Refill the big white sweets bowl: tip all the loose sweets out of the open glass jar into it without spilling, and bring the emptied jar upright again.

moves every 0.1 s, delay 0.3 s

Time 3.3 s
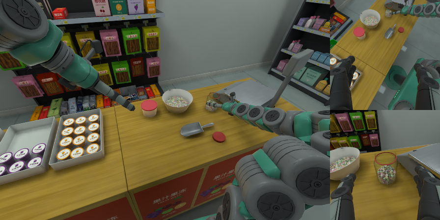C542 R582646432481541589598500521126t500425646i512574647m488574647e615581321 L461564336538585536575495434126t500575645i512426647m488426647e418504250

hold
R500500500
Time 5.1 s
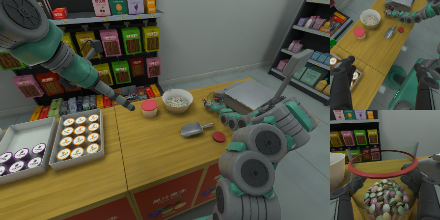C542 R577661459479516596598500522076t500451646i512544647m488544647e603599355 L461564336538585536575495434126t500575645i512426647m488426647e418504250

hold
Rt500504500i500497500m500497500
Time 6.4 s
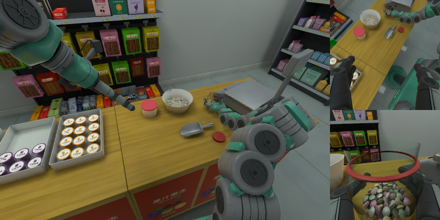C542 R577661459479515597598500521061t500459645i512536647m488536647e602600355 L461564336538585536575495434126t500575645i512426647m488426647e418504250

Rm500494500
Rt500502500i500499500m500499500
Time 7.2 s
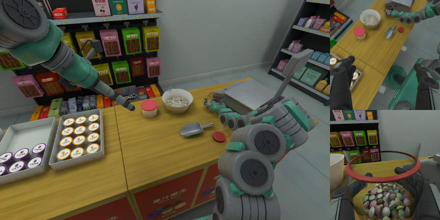C542 R577661459479515597598500521046t500464644i512527644m488527645e602600355 L461564336538585536575495434126t500575645i512426647m488426647e418504250

R494466500501500496500
R490459502502499492500
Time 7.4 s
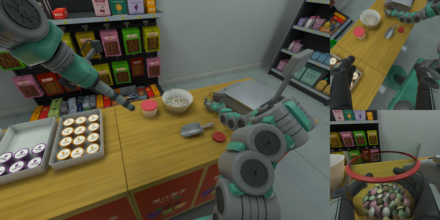C542 R577660459479515597598500521044t500465644i512525644m488527645e602599355 L461564336538585536575495434126t500575645i512426647m488426647e418504250

R486457504503498489500
R484461506504498486500
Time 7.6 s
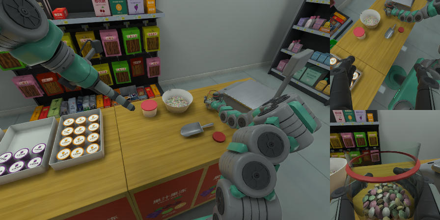C542 R575654459480515597598499521044t500465644i512526644m488526645e602596354 L461564336538585536575495434126t500575645i512426647m488426647e418504250

R483471507504498484500e487483499
R483479508505499483500t500531491i500482496m500476494e486488503
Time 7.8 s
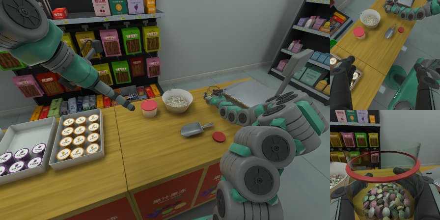C542 R573645460480514597597492522044t500465644i512526644m488526645e602591352 L461564336538585536575495434126t500575645i512426647m488426647e418504250

R484484509505499483500e484490508
R484489509504499483500
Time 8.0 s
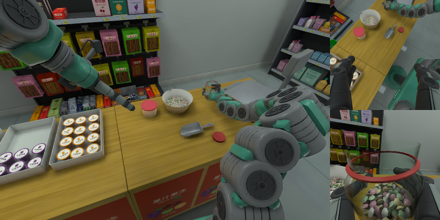C542 R570638461480513597595480522044t500465644i512526644m488526645e599585351 L461564336538585536575495434126t500575645i512426647m488426647e418504250

R485492508504499483500
R485495508505499483500
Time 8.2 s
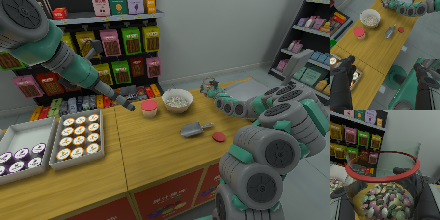C542 R566633463481512597592467522044t500465644i512525644m488526645e596582351 L461564336538585536575495434126t500575645i512426647m488426647e418504250

R485496508505499483500
R485497508505499483500
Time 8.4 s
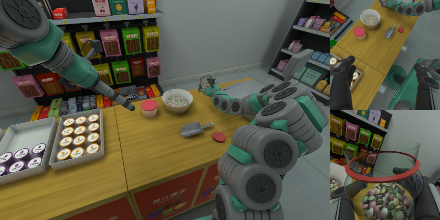C542 R563631465482511598587455521044t500465644i512525644m488526645e593580353 L461564336538585536575495434126t500575645i512426647m488426647e418504250

R485498507504499483500
R486500507504500483500
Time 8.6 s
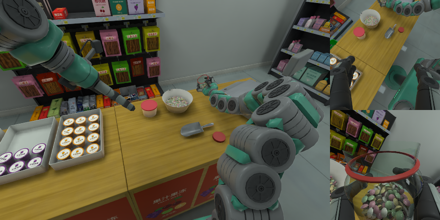C542 R560631467482510598580444520044t500464644i512525644m488526645e589579356 L461564336538585536575495434126t500575645i512426647m488426647e418504250

R486500507504500483500
R486501507504500483500
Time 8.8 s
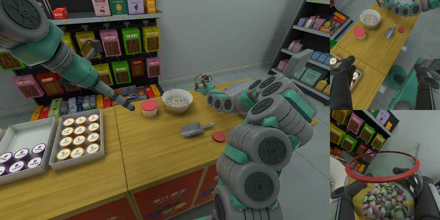C542 R556630468482508598572433518044t500464644i512525644m488526645e585579359 L461564336538585536575495434126t500575645i512426647m488426647e418504250

R487502506504500485500
R490502504502500489500
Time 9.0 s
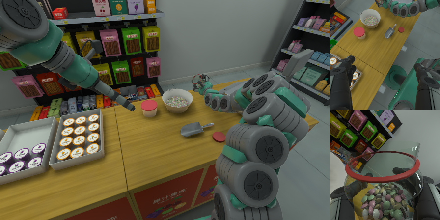C542 R553630470483507598563424516044t500464644i512525644m488526645e581578361 L461564336538585536575495434126t500575645i512426647m488426647e418504250

R494501503501500493500
hold
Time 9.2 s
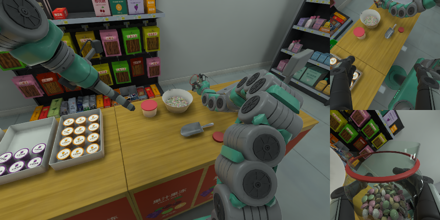C542 R550630472484506599553417514044t500464644i512524644m488526645e577578364 L461564336538585536575495434126t500575645i512426647m488426647e418504250

R499500500
hold
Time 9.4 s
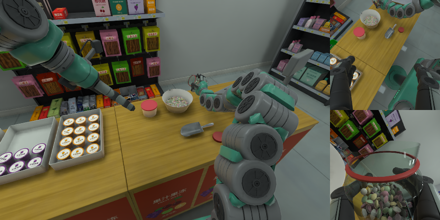C542 R549631472484505599547413512044t500464644i512524644m488526645e574578366 L461564336538585536575495434126t500575645i512426647m488426647e418504250

hold
hold
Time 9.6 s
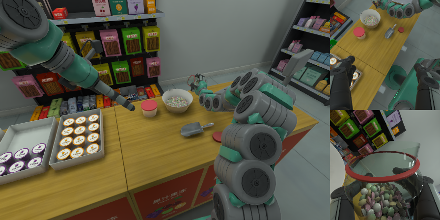C542 R548631473484505599546412512044t500464644i512524644m488526645e573578366 L461564336538585536575495434126t500575645i512426647m488426647e418504250

hold
hold
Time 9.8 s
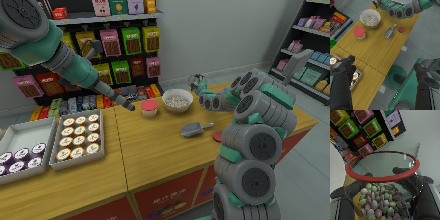C542 R548631472484505599546412512044t500464644i512524644m488526645e573578366 L461564336538585536575495434126t500575645i512426647m488426647e418504250

R499500500500500496500
R498500501500499493500
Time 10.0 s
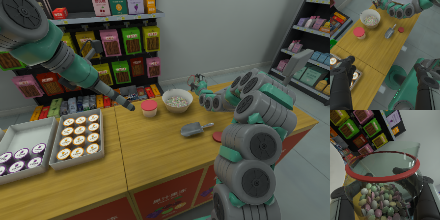C542 R548631472484505599546412512044t500464644i512524644m488526645e573578366 L461564336538585536575495434126t500575645i512426647m488426647e418504250

R496501500501499489500
R495501500502499485500
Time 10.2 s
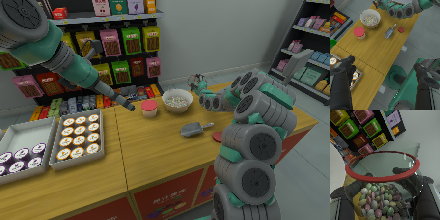C542 R548631472484505599546412512044t500464644i512524644m488526645e573578366 L461564336538585536575495434126t500575645i512426647m488426647e418504250

R492502499503499482500
R492502499503499481500
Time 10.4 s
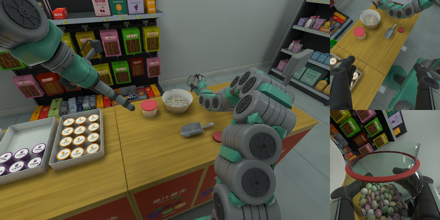C542 R548631473484506599540409512044t500464644i512524644m488526645e572578367 L461564336538585536575495434126t500575645i512426647m488426647e418504250

R492502499502499480500
R493501500502499480500
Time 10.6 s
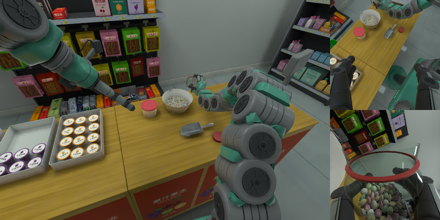C542 R546632473484505599529405510044t500464644i512524644m488526645e570577368 L461564336538585536575495434126t500575645i512426647m488426647e418504250

R493501500503499481500
R493500500503499481500
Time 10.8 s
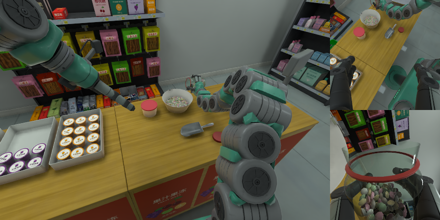C542 R544632472484505599515401508044t500464644i512524644m488526645e567577369 L461564336538585536575495434126t500575645i512426647m488426647e418504250

R492500500503500482500
R492500499502500482500
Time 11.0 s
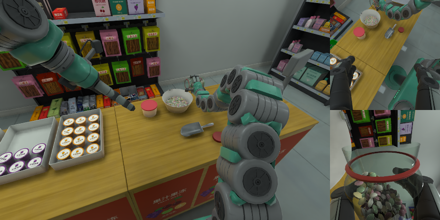C542 R543633472484506599500400506044t500464644i512524644m488526645e563576369 L461564336538585536575495434126t500575645i512426647m488426647e418504250

R491501499502499483500
R491500499502499484500
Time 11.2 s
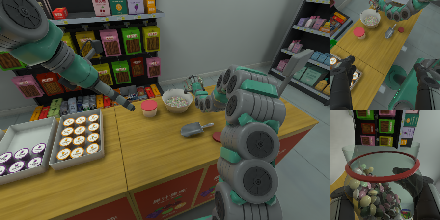C542 R541633472484505599486401503044t500464644i512524644m488526645e560576370 L461564336538585536575495434126t500575645i512426647m488426647e418504250

R491501499502499485500
R491500499502499485500
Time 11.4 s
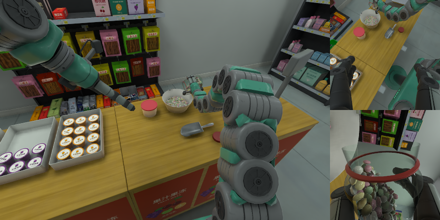C542 R539633472485505599474404501044t500464644i512524644m488526645e556575371 L461564336538585536575495434126t500575645i512426647m488426647e418504250

R492500499502499485500
R492499499502500486500
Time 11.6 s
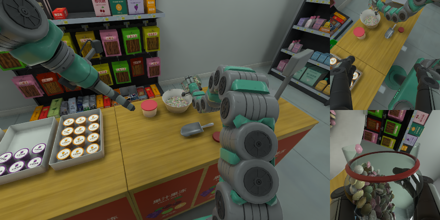C542 R537634472484505599463407499044t500464644i512524644m488526645e552575371 L461564336538585536575495434126t500575645i512426647m488426647e418504250

R491498499502500486500
R491498499502499485500
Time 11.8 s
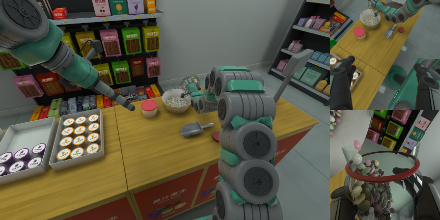C542 R536634471484505599453412497044t500464644i512524644m488526645e549575371 L461564336538585536575495434126t500575645i512426647m488426647e418504250

R491499498501499485500
R491499498501499486500
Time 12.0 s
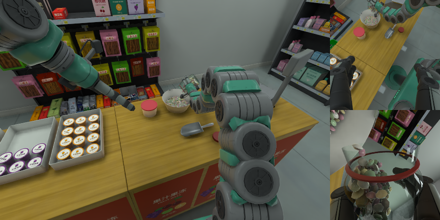C542 R534634471484505599444417495044t500464644i512524644m488526645e545575371 L461564336538585536575495434126t500575645i512426647m488426647e418504250

R490498499502499486500
R490498499502499485500
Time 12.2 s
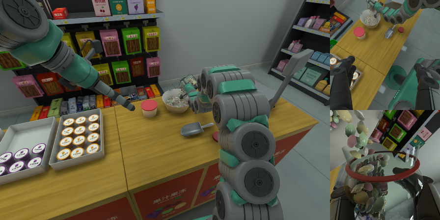C542 R532633471484505599435424494044t500464644i512524644m488526645e541575371 L461564336538585536575495434126t500575645i512426647m488426647e418504250

R490498498502500484500
R489499498502500484500
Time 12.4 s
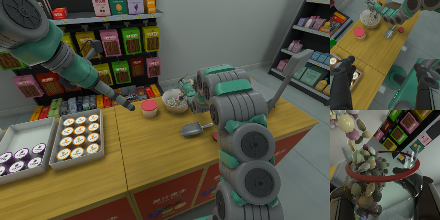C542 R530633471484506599429430493044t500464644i512524644m488526645e538575370 L461564336538585536575495434126t500575645i512426647m488426647e418504250

R489499498502499484500
R490498498502499484500e485502496
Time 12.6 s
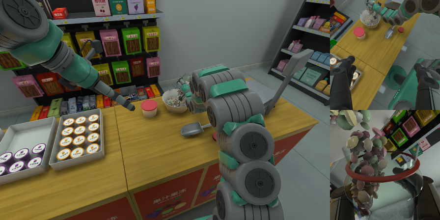C542 R528633470484506599420441490044t500464644i512524644m488526645e534575369 L461564336538585536575495434126t500575645i512426647m488426647e418504250

R492498499502499488500e489501497
R495499500501500492500e493501498
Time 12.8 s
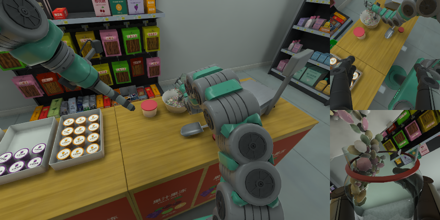C542 R525633470485506599414451489044t500464644i512524644m488526645e529575368 L461564336538585536575495434126t500575645i512426647m488426647e418504250

R497500500
R499500499500500499500
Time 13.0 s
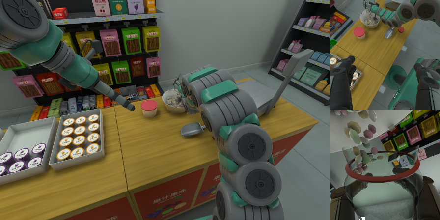C542 R523632470484506599409461488044t500464644i512524644m488526645e526576367 L461564336538585536575495434126t500575645i512426647m488426647e418504250

hold
R500499500
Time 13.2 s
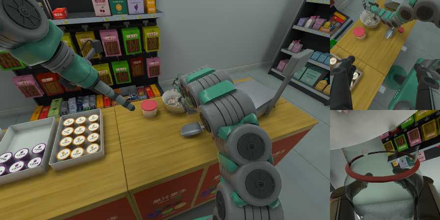C542 R523632470485505599407466487044t500464644i512524644m488526645e524576367 L461564336538585536575495434126t500575645i512426647m488426647e418504250

hold
hold
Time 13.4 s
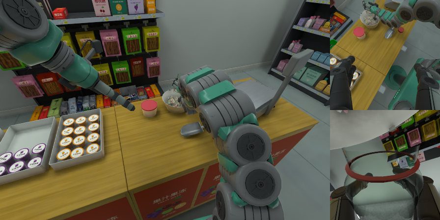C542 R523632469484505599407466487044t500464644i512524644m488526645e523576367 L461564336538585536575495434126t500575645i512426647m488426647e418504250

hold
R500500500499500507500
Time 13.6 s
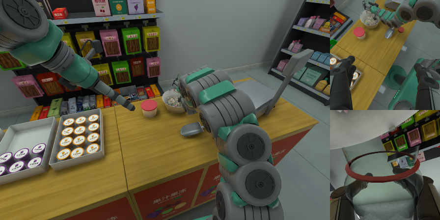C542 R522632470484505599407466487044t500464644i512524644m488526645e524576367 L461564336538585536575495434126t500575645i512426647m488426647e418504250

R500500500497501516500
R500500500495501528500
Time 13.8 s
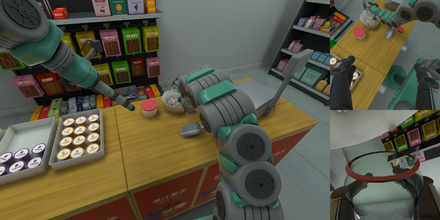C542 R522632470484505599407466487044t500464644i512524644m488526645e523576367 L461564336538585536575495434126t500575645i512426647m488426647e418504250

R501500500494502537500
R501500500493502541500
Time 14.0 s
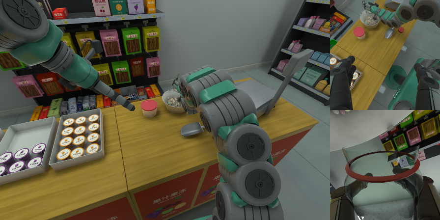C542 R522632470484505599410459488044t500464644i512524644m488526645e524576367 L461564336538585536575495434126t500575645i512426647m488426647e418504250

R500500500493502541500
R500500500493502541500
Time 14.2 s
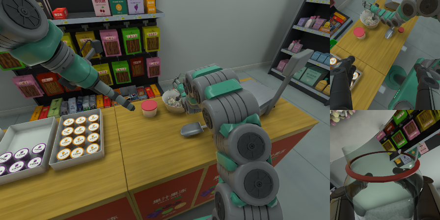C542 R522632470484505599421439491044t500464644i512524644m488526645e528574368 L461564336538585536574495433126t500575645i512426647m488426647e418504250

R500500500493502542500
R500500500494502542500
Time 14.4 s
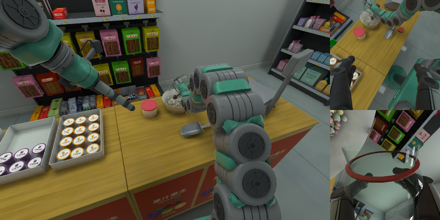C542 R523632470484506599444417496044t500464644i512524644m488526645e534573369 L461564336538585536574495433126t500575645i512426647m488426647e418504250

R500500500494502541500
R500500500493502541500
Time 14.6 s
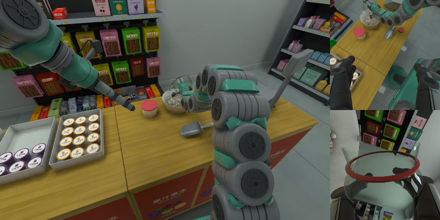C542 R522632470484506599472404501044t500464644i512524644m488526645e540573370 L461564336538585536574495433126t500575645i512426647m488426647e418504250

R500499500493502540500
R500499500494501535500
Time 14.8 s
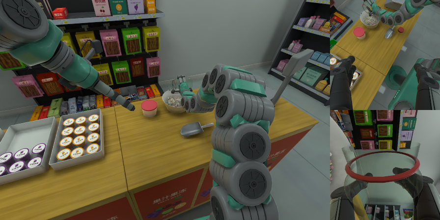C542 R522632470484505599503400505044t500464644i512524644m488526645e546575370 L461564336538585536574495433126t500575645i512426647m488426647e418504250

R502498500496501530500
R508497498495501524500
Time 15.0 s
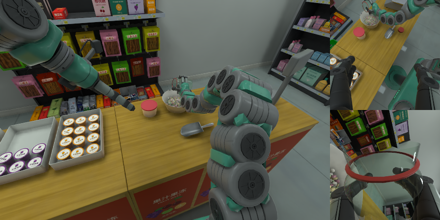C542 R522633470485506599533406511044t500464644i512524644m488526645e551577369 L461564336538585536574495433126t500575645i512426647m488426647e418504250

R515495497495500520500
R529492494495500518500
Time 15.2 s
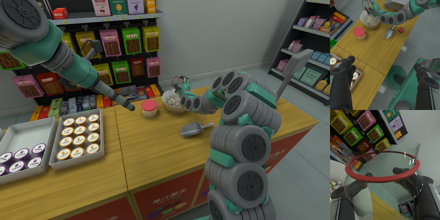C542 R522632470484506599555418514044t500464644i512524644m488526645e556579367 L461564336538585536574495433126t500575645i512426647m488426647e418504250

R542492492494500518500
R549495490494500519500e549500477
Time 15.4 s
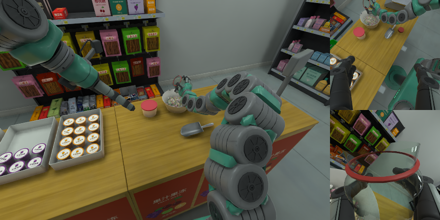C542 R524632469484507598569429516044t500464644i512524644m488526645e559581366 L461564336538585536574495433126t500575645i512426647m488426647e418504250

R553499489494501519500e546499479
R552505488494500518500e541497483
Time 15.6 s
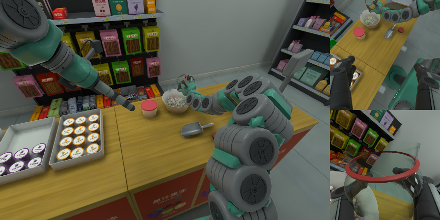C542 R529630468483507598576437517044t500464644i512524644m488526645e567581363 L461564336538585536574495433126t500575645i512426647m488426647e418504250

R551510489494501518500e539503484
R548519490493501518500e534509488
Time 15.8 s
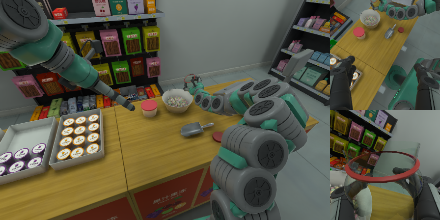C542 R542629465482509598586453520044t500464644i512524644m488526645e577581358 L461564336539585536574495433126t500575645i512426647m488426647e418504250

R543528491493501518500e529512494
R537537493494501516500e523519501
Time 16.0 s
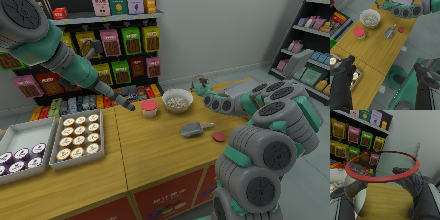C542 R553631463481511598591465522044t500464644i512524644m488526645e586581354 L461564336538585536574495433126t500575645i512426647m488426647e418504250

R529541495495501513500e517525505
R521539498496501510500e511525508
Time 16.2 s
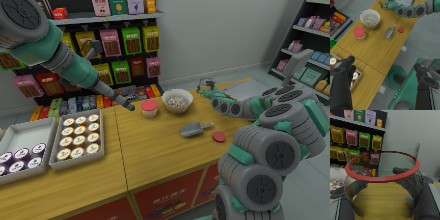C542 R561634461481512597595476522044t500464644i512524644m488526645e594583351 L461564336538585536574495433126t500575645i512426647m488426647e418504250

R514536500497501507500e505523510
R508527501e501519510
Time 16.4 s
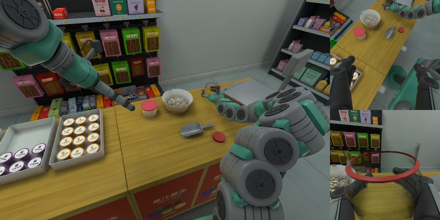C542 R571644460479514597597491522044t500464644i512524644m488526645e599586351 L461564336538585536574495433126t500575645i512426647m488426647e418504250

R505522501e500515508
R502513501
